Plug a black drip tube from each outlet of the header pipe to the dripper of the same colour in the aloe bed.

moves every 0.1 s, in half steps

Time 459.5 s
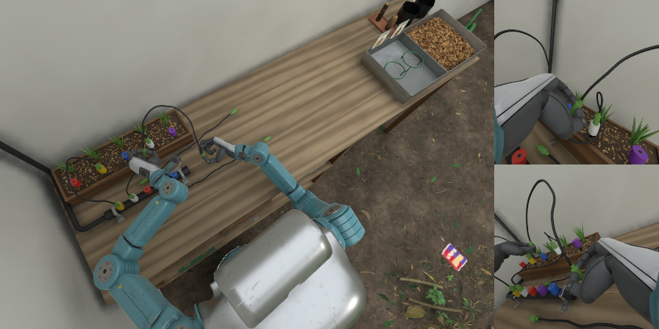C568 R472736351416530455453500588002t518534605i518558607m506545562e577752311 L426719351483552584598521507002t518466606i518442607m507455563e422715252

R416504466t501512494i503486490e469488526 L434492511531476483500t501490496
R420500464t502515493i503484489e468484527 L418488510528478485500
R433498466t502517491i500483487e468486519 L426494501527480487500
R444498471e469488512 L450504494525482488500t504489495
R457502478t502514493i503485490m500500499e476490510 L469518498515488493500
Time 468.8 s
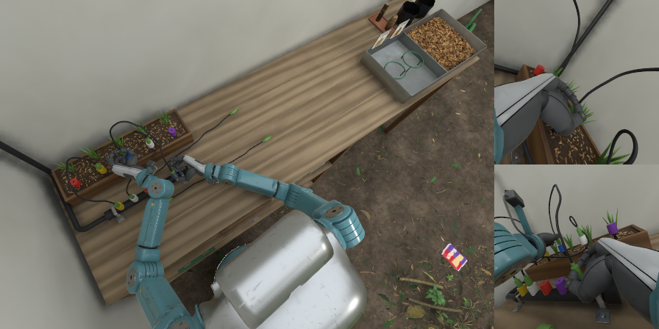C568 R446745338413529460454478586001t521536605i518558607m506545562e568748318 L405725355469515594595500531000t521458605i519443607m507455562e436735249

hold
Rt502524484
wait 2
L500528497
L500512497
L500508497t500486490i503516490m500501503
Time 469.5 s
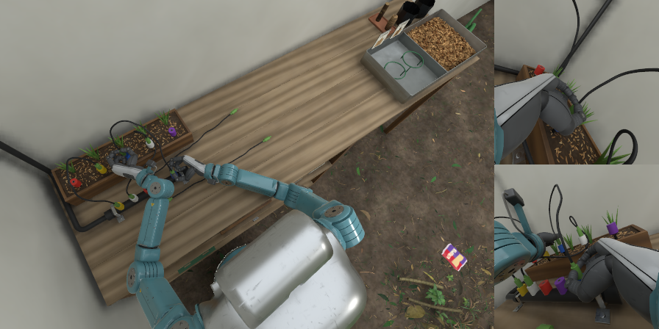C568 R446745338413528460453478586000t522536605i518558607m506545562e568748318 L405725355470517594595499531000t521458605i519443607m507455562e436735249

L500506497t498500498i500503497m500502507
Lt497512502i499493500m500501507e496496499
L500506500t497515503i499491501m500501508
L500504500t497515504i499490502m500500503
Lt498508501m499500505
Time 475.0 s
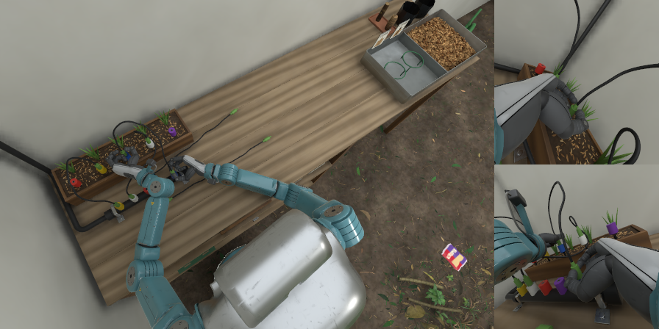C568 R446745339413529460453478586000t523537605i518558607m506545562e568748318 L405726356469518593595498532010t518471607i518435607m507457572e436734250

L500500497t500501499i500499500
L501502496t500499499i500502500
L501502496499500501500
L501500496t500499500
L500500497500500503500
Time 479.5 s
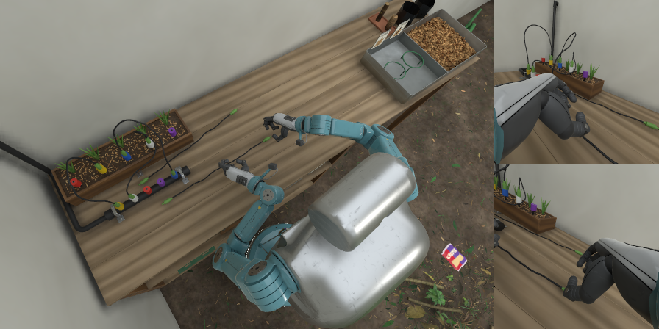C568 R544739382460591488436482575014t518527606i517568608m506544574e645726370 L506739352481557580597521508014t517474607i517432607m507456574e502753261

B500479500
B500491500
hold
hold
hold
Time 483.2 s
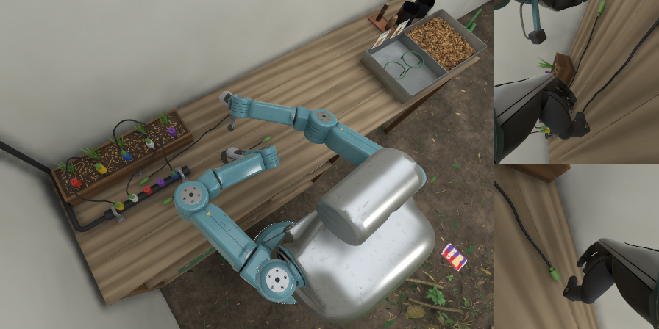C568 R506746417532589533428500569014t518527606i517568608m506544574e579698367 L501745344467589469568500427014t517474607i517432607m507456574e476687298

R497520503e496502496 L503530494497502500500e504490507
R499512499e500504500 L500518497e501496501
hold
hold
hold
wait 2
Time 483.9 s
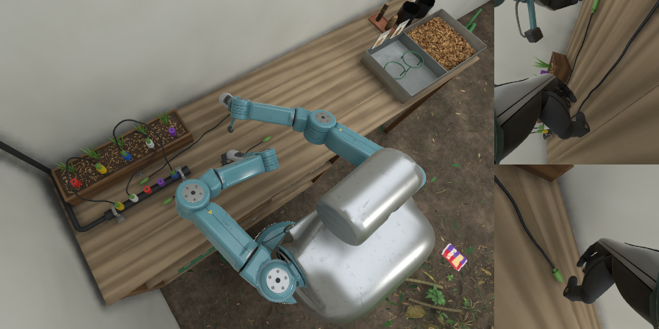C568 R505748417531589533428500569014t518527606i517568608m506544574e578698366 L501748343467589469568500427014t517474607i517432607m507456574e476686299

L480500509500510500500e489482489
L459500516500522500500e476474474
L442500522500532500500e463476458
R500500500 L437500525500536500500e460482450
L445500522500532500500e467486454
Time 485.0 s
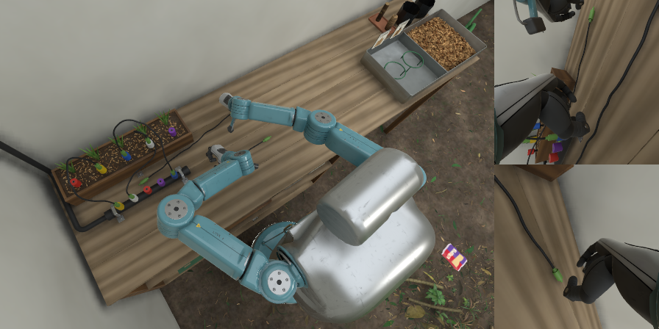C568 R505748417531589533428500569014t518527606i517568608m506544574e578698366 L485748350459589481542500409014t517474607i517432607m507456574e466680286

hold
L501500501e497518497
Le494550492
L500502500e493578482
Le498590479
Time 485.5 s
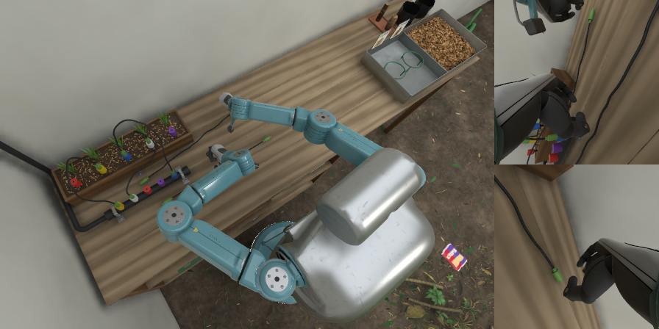C568 R505748417531589533428500569014t518527606i517568608m506544574e578699366 L485748350459589481542500409014t517474607i517432607m507456574e465689284

Le504586482
Le512584484
Le520582486
Le525580488
Le532580490
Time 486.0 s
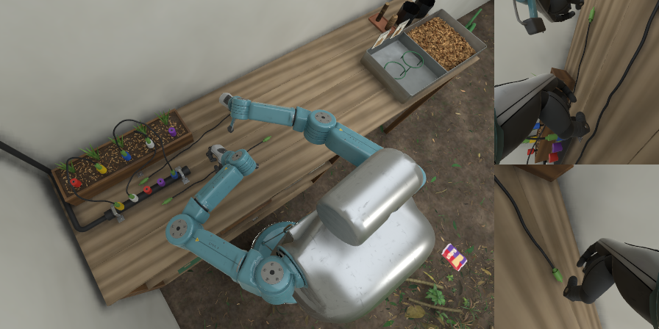C568 R505748417531589533428500569014t518527606i517568608m506544574e578698366 L485748350459589481542500409014t517474607i517432607m507456574e469711280

Le539578491
Le545574494
Le551572496
Le558568498
Le565564499
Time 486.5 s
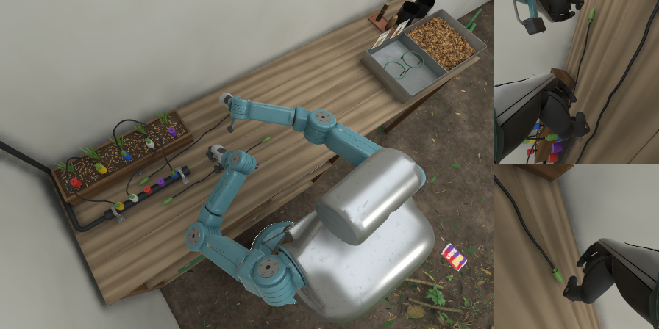C568 R505748417531589533428500569014t518527606i517568608m506544574e578699366 L485748350459589481542500409014t517474607i517432607m507456574e481731278

L500500500e569558500
Le554542502
hold
hold
hold
hold
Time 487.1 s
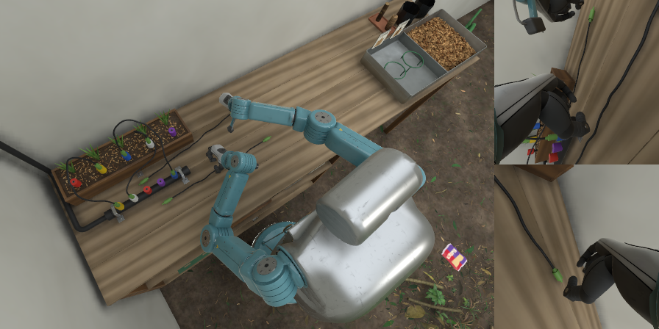C568 R505748417531589533428500569014t518527606i517568608m506544574e578699366 L485748350459589481542500409014t517474607i517432607m507456574e492740279

Le516508501
Le542524502
Le564532506
Le571532507
Le574526510
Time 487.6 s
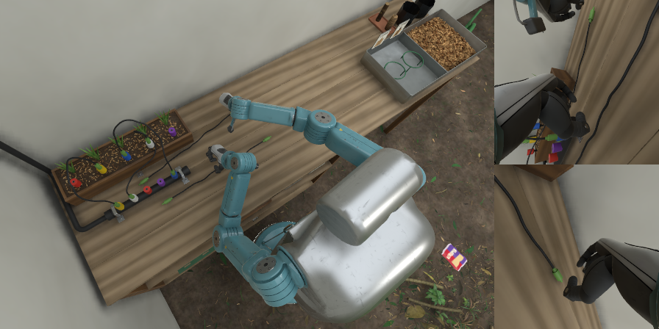C568 R505748417531589533428500569014t518527606i517568608m506544574e578699366 L485748350459589481542500409014t517474607i517432607m507456574e503745280

Le569520509
hold
hold
hold
R503522506500506500500 L500500500
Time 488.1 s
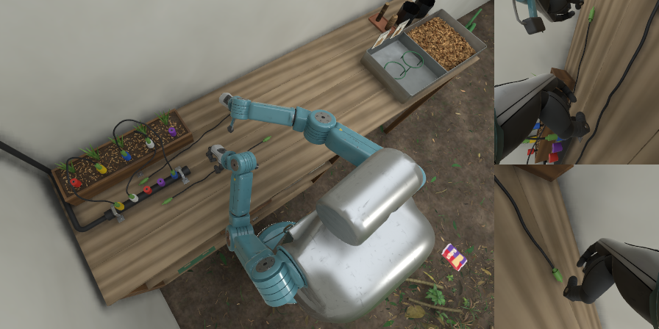C568 R505748417531589533428500569014t518527606i517568608m506544574e578698366 L485748350459589481542500409014t517474607i517432607m507456574e512748281

R509544511500510500500e484506482
R506550511501508499500e481508476
R503544508501504499500e478512473
R503542503501502499500e480516472
R501536501t500503500i500497500e480512469
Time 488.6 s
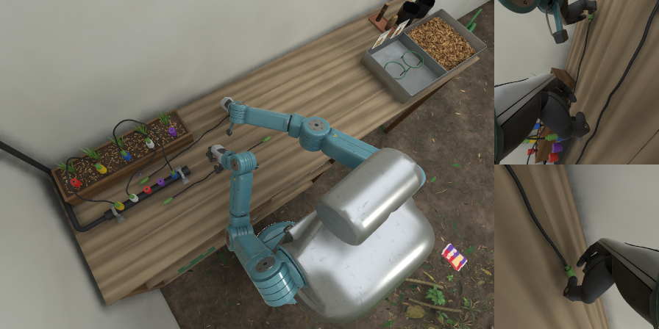C568 R507759420534589531432500573014t518527606i517568608m506544574e573701360 L485748350459589481542500409014t517474607i517432607m507456574e512748281

R499522499t500505500i501495500e488506483
R499508499499500501500e501504501
Ri501495500e506502506
R501502501499500501500i500495500
Rt500501500
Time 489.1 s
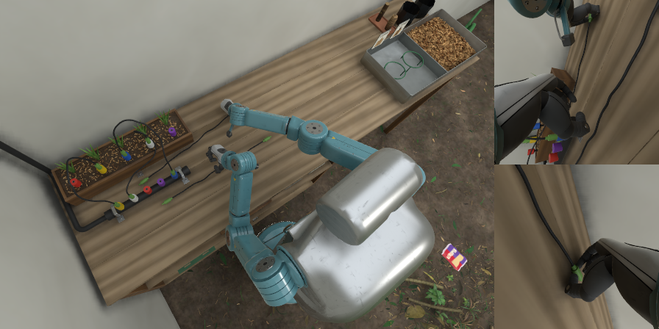C568 R507762420533589531432500573005t518532606i518561607m506544574e572702358 L485748350459589481542500409014t517474607i517432607m507456574e512748281

Rt500502500i500496500
Rt500499500i500500501
Rt501508496i502492496m500500499
Rt502517490i504484489m500500497
Rt503524485i505478484
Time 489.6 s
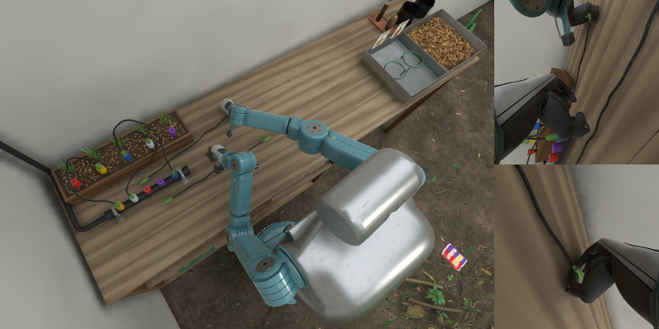C568 R507762420533589531432500573002t518534605i519559607m507544573e573702358 L485748350459589481542500409014t517474607i517432607m507456574e512748281

Rt502520488i504481487m500500497
Rt502518490i504482489m500500497
Rt501512494i503487493
Rt500504498i501495498m500500501
Rt500499500i500500499
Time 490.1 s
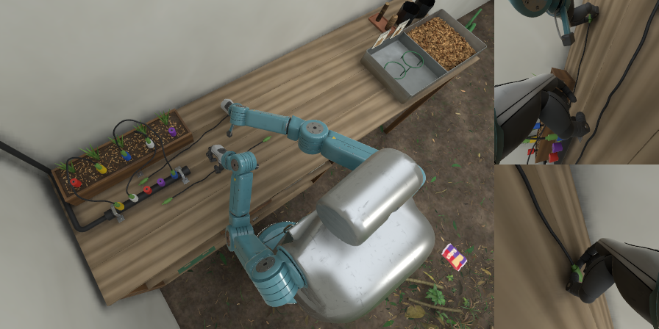C568 R507762419533589531432500573002t518534606i519559607m507544569e573702359 L485748350459589481542500409014t517474607i517432607m507456574e512748281

R500504500t500498500i500501499
Rt500497501i499502500
R500504500501500499500t500497500i499502500
R499504499503500497500t500502500i500499500m500500503
R500504500501500499500t500509497i501493497m500500501
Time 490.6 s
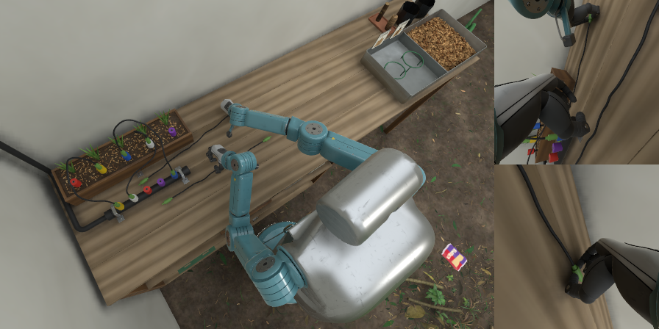C568 R507762420534588532432500573005t518532605i518560607m507544571e572702357 L485748350459589481542500409014t517474607i517432607m507456574e512748281

R500504500499500501500t501516494i502487494m500500498
Rt503521488i504481489
Rt503523486i504480487m500500497
Rt503524485i505479485m500500497
Rt503523485i505478485m500500497
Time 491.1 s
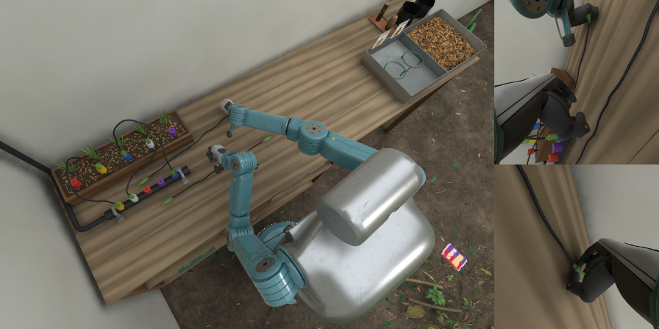C568 R506762420533589532432499573000t518536604i519559607m507544569e572702358 L485748350459589481542500409014t517474607i517432607m507456574e512748281

Rm500500497
Rt504522487m500500497
hold
Rm500500497
hold
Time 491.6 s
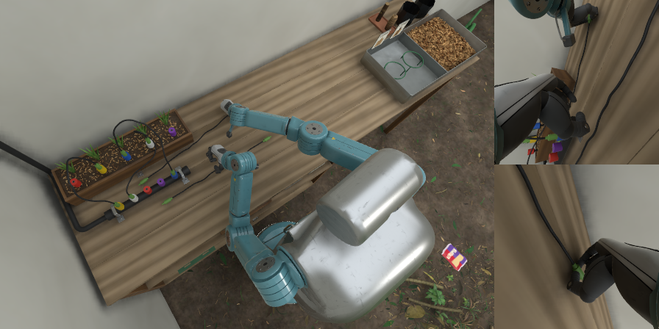C568 R506762419533589532432499573000t518537605i518559607m507544564e572702358 L485748350459589481542501409014t517474607i517432607m507456574e512748281

hold
R511490511m500501499 L495498511499498499500
R523478522 L489494523499494499500
R533476532 L486490534500492500500
R536482532t503518489i505480486 L482488538500490503500e479472533
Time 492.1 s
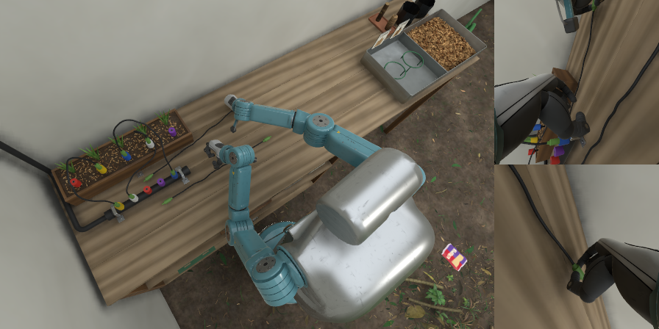C568 R512759424533589531432500573000t518537605i518559607m507545562e578702365 L482746355460589479546500411014t517474607i517432607m507456574e511746285

R539488535t502514492i503483489m500501498 L478488546500488500500e469464537
R540492539t502511495i503486492 L475486551500488500500e468456542
R550496546t501508497i502489494m500501499 L478486554500488500500e475452543
R557496553t501509496m500500501 L480484555500488500500e475448543
R562498557499500501500 L481486557500488500500e481446546
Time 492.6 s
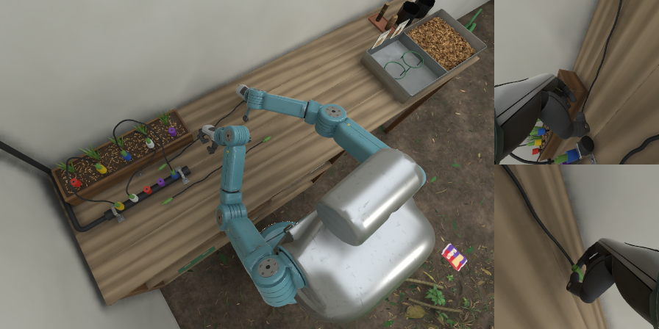C568 R524757436533589531432500573002t518535606i518559607m507546561e590702375 L476742369462589474556499417014t517474607i517432607m507456574e504734296

R563498558 L483486558501486501500e484442546
R565498560 L485486558503486500500e485434544
R565498560 L488486555501488499500e489430543
R563500558 L489492551500488500500e499432541
R563502558 L489500545500488500500e509438537
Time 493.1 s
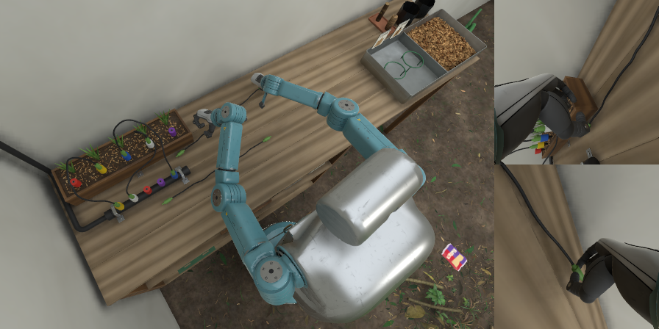C568 R541757452533589531432500573002t518535606i518559607m507546562e602702381 L473740383466589469566499425014t517474607i517432607m507456574e501716308

R563500558 L493510535503492500500e510454527
R565500557 L493520524e506472514
R563500556 L496530513e497490506
R559500554 L499532504500500500500e494500500
R546500545 L500528500e494502497
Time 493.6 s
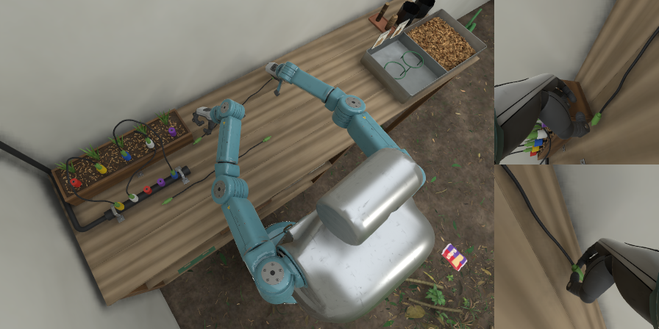C568 R557757467533589531432500573002t518535606i518559607m507546562e607701384 L472746388466589468568500427014t517474607i517432607m507456574e502709312

R533500532t502511495i503488493 L500520500e497502497
R517500517501500499500t502514493i503485491 L500512500
R506500506t501510495i501488493
hold
hold
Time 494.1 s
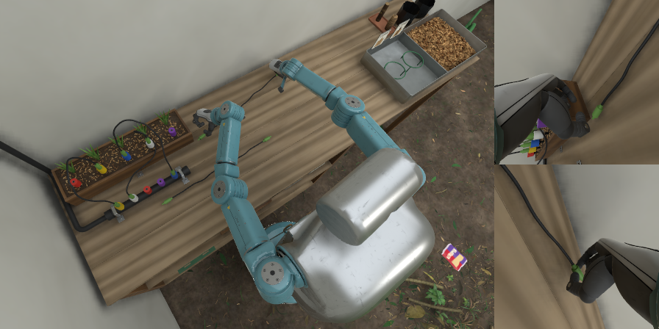C568 R560757470533589531432500573002t518535606i518559607m507546562e606700384 L472748388466589469568500427014t517474607i517432607m507456574e502709312

Ri502489494
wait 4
R497500500
hold
hold
hold
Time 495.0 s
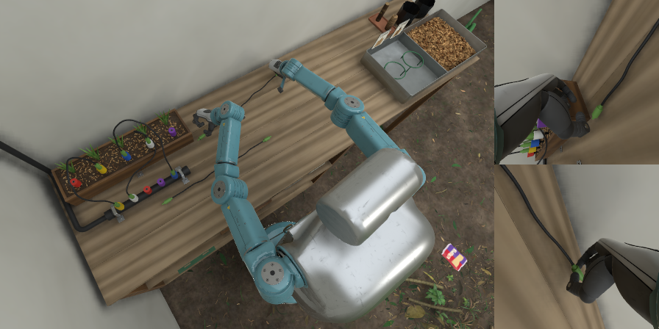C568 R560757470533589531432500573002t518535606i518559607m507546562e606700383 L472748388467589469568500427014t517474607i517432607m507456574e502709312

L497520494500498500500
L496542490500496500500e491510492
L496550490500494500500e491506494
L496546493499496501500e499502499
L500540497e504500501
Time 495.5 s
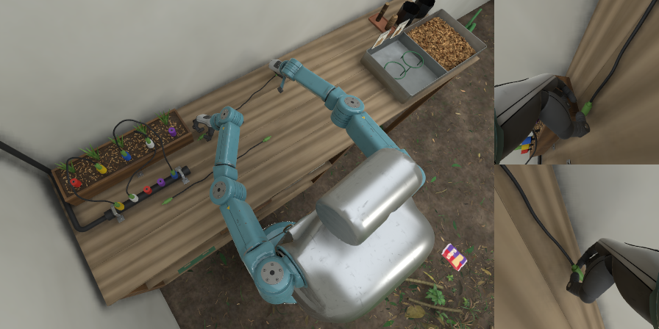C568 R560757470533589531432500573002t518535606i518559607m507546562e606700383 L471757386467589467570500429014t517474607i517432607m507456574e501711311

L501534499499500501500t500497500i500502500e506498503
L500520500501500499500t500495500i500505500e500498500
L500506500503500497500e491498497
Li500505500
Lt500498500i500505500
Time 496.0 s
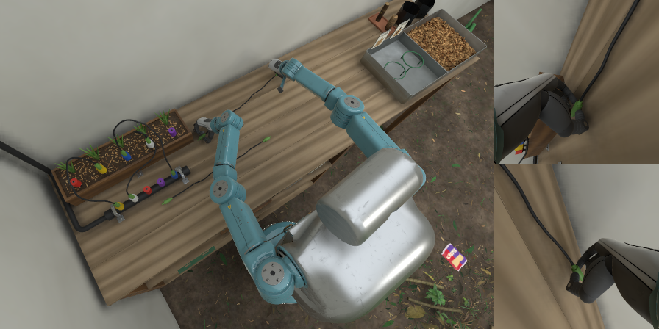C568 R560757470533589531432500573002t518535606i518559607m507546562e606700383 L471762386468589468570500429008t517469607i518437608m507456574e501710311

hold
Lt500498500i500505500
Lt500497500i500505500
Lt501497498i501504498
L500502500t502487492i503512492m500500497
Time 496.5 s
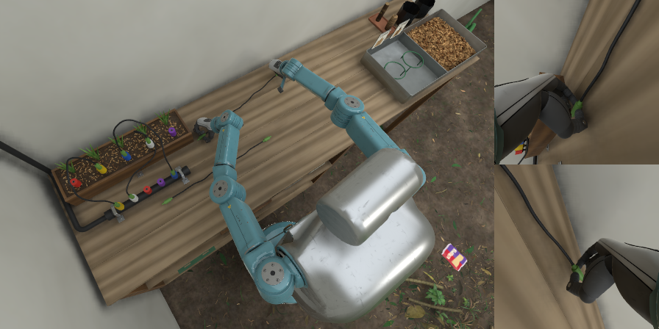C568 R560757470533589531432500573002t518535606i518559607m507546562e606700383 L471762386468589468570500429004t517468607i518442608m507456574e501710311

Lt503479486i505519485
Lt503477485i504521484m500500497
Lt503476486i503523484m500500497
R499496499 L500496500t503481490i504520487m500500497
R494478494 L503476503t502485493i503517490m500500497
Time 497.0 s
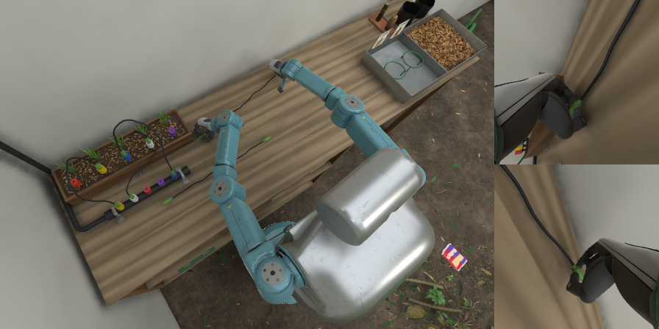C568 R560756470533589531432500573002t518535606i518559607m507546562e606700383 L471762386468589468570500429001t518465605i518442607m507456569e501710311

R490458487 L504456504t502488494i503514492m500500497e486474503
R485448475 L506442506t501491496i502512494m500500497
R482452463499500501500 L506438506i502512493m500500497
R484460459495504511500 L509438506
R487468459489508523500 L510440501m500500497
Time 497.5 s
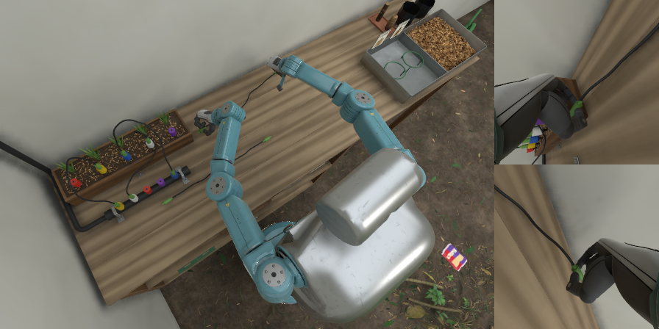C568 R556745463531590530433499574002t518535606i518559607m507546562e615696387 L473748387468589468570500429002t518466606i518442608m507456565e498703312

R488470455485512536500 L517446486504498499500
R488470449482512541500t501510496i502489493e562502508 L525456468508496497500
R486470445482514544500t502511495i503488492e562504505 L536472446517492494500t501488494i503513492m500499499
R485470441484514543500t502515493i503485490e558508501 L544486429525488491500t502485492i504516490
R483472434481514543500t503518491i504482488 L550496414532486490500t502482490i504518487e448552436
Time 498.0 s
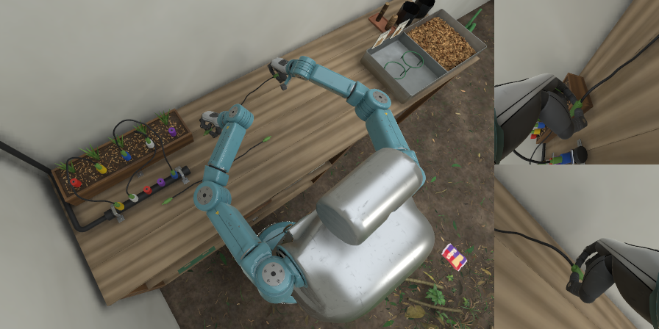C568 R551738449499599514445488582002t518535606i522559607m507546562e630698388 L481738377472594478574506433002t518466606i518442608m507456562e487708304

R482470430482512544500t503520488i501481486 L554500407532486490500t503480488i505520485e457552436
R482470430482512544500t503522487i503479484 L557502410530486490500t503477486i506522483e448512444
R483474434482512541500t503523486i505478483 L554504416527486490500t503476485i506523482e439458457
R486478445485510533500t503522487i505478484 L541506429520488491500e446438470
R489484459489508526500t502519489i504480486 L530506446514492491500e464450482
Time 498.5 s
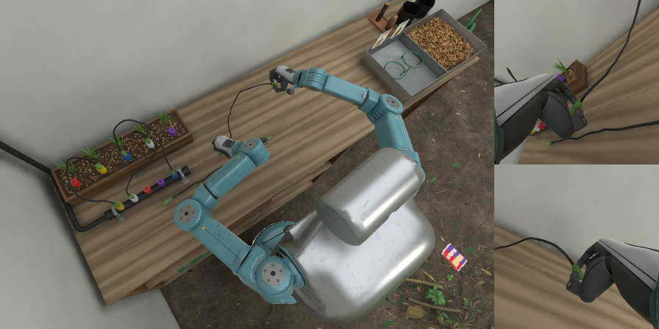C568 R546730431464593501460483590001t519536605i518559607m507546562e643702386 L495738356481598502581517444001t518465605i518442608m507455562e474707290

R493492479t502515492i504483489 L518504470508496494500e483472492
R496498493497502506500t501511495i503486492m500500499 Le494488497
R499500499499500501500t501509496i502489493 Lt502480488i505521484
L500502500t501484491i504518487m500499499
Lt501488494i503515490m500499498 B500501500
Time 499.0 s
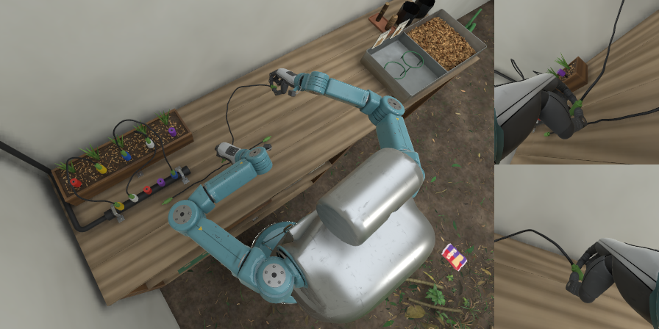C568 R545729428458591499463483591002t519535606i518559607m507546561e644703386 L497738353483598505583517446001t518465605i518442608m507455562e471703289

Rm500500501 Lt501491496i503512493m500499499 B499505500
B495515500
B491527500
B488539500
Lt504490495m500501501 B486548499
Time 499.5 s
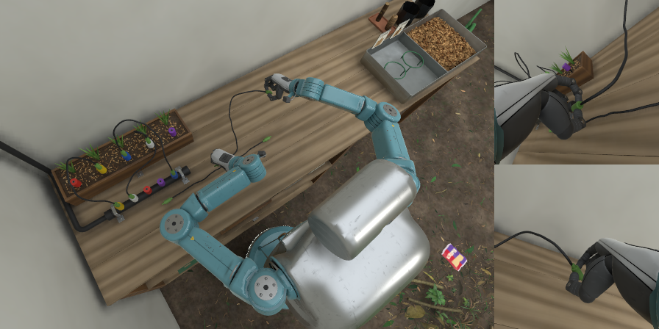C568 R538729419458591499463483591002t519535606i518559607m507546562e637703377 L490738344483598505583517446001t516465606i527444607m507454561e464703280

B483554499
B482558499
Li494511492 B482559500
B482558500
Lt505490495 B483554499
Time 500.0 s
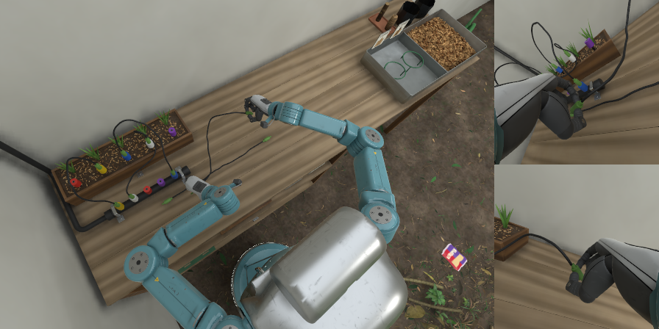C568 R517729393458591499463483591002t519535606i518559607m507546562e616703351 L469739318483598505583517446002t518466606i520442608m507455562e443703255

Li501512493 B485547499
B488538500
B492527500
B496515500
Li498512492
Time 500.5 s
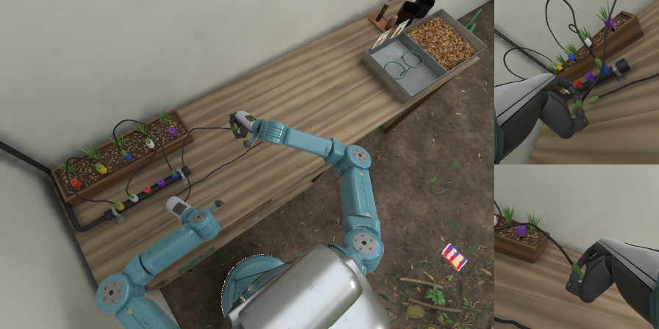C568 R505729378458591500463483591002t519535606i518559607m507546562e604703336 L457739303483598505582517446002t520466606i524443608m507455562e431703239

hold
hold
Li502511494
hold
hold
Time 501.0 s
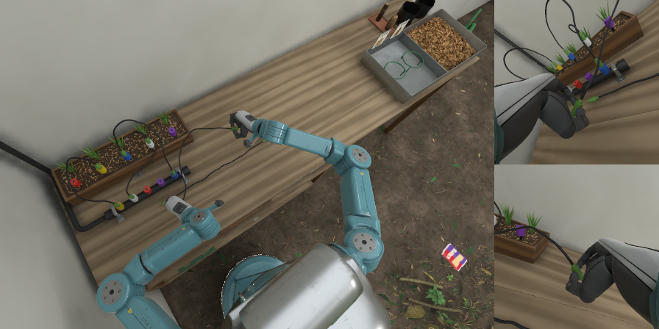C568 R505729378458591499463483591002t519535606i518559607m507546562e604703336 L457739303483598505582517446002t521466606i518443607m507455562e431703240

hold
L496488507500512500500e489478495
L489474514500524500500e477456486
L483462520500532500500e473454476
L483460523500534500500e474464472
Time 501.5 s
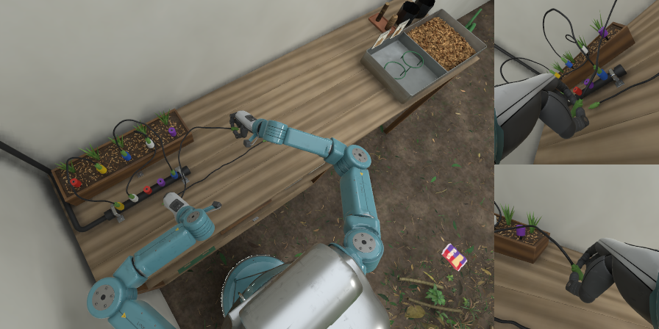C568 R505729378458591499463483591002t519535606i518559607m507546562e604703336 L455734306484598507574517435002t521466606i518443607m507455562e427697237

L486466520500530500500
L490476516500522500500t499489495
L494486509501512499500
Rt499510495
hold
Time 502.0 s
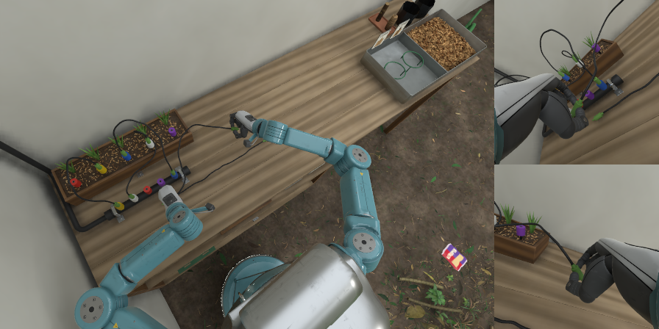C568 R505729378458591499463483591002t519535606i518559607m507546562e604703336 L453728309485598510562517423003t520466606i518443607m507455562e424693233

hold
Le504518501
Le513554501
Le523582502
Le533590504
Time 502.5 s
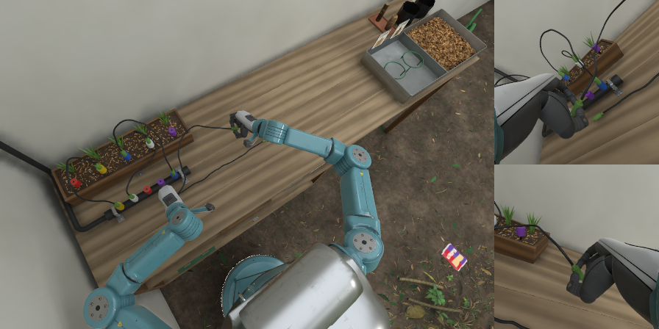C568 R505729378458591499463483591002t517535606i518559607m507546562e604703336 L453728309486598510562517423003t520466606i518443607m507455562e427703233

Lt500486493i503514491e541588506
Lt500484491i504516489e548584508
Lt500481490i504518488e555582509
Lt501479488i505520486e562576510
Lt501477486i505521484e571570513
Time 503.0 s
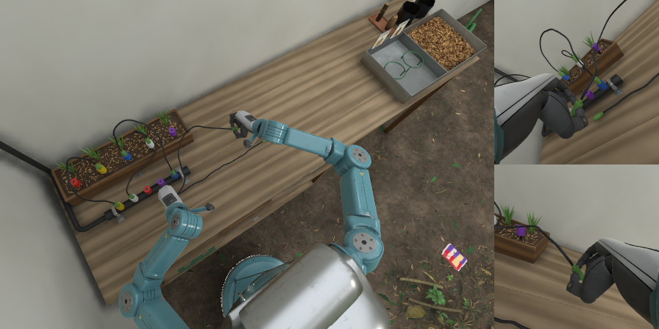C568 R505729378458591499463484591002t517535606i518559607m507546562e604703336 L453728309486598510562517423002t520466606i518443607m507455562e440725235

Lt501476485i505522482e577564513
Le584558514
Le588550516
Le592542517
Le589532517
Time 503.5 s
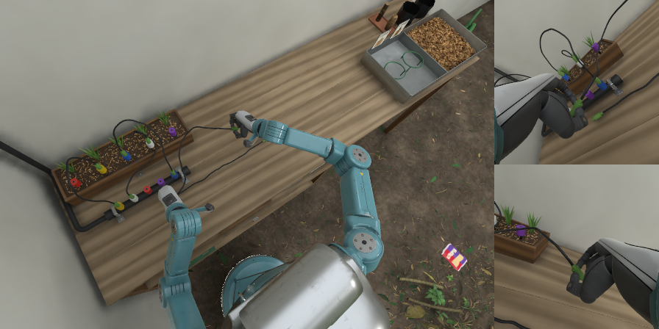C568 R505729378458591499463483591002t517535606i518559607m507546562e604703336 L453728309486599510562517423001t520465606i519442607m507455562e462739239

Le560516510
Lt501478487i505522483
L499500501t500482490i504519486
Lt499486492i503516489m500499498
Lt499490495i503513492
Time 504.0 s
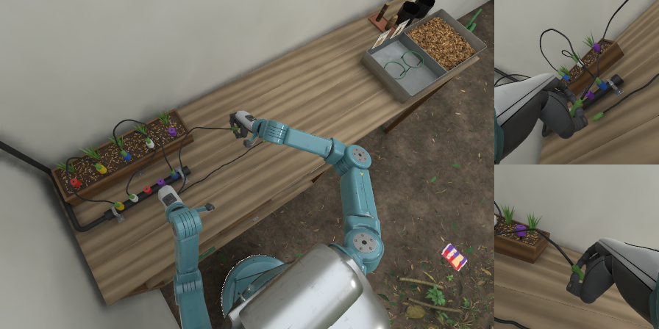C568 R505729378458591499463483591002t517535606i518559607m507546562e604703336 L453729309486598510562517423002t519466606i519442607m507455562e469741241

R494500494500500503500 L491500497504498499500i502512493m500499500
R483502480497502509500 L473498491513492496500m500500501e478508479
R470506465495504514500 L453496485522484488500e460510464
R457508453492506517500 L436494480532480484500e450512448
R448508444492508520500 L426494479538476481500e450514437
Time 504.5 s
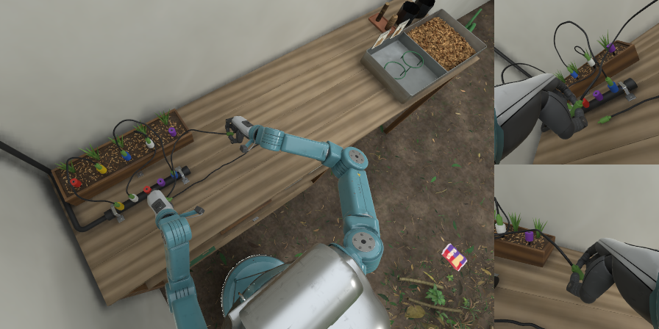C568 R499730372450587497467484593002t517535606i518559607m507546562e602707335 L444728307491597524571523433003t519466606i518443608m507454562e463743234

R445510439492508523500 L422496477539474480500e452514431
R445512436490508524500 L422496477539474480500e468514433
R444512434490506524500 L423496476538476481500e492518442
R442510436492506526500 L423496476538474481500e511520455
R442510436491508527500t502511495i502489494 L425496477539474480500t500488494i503513491m500501501
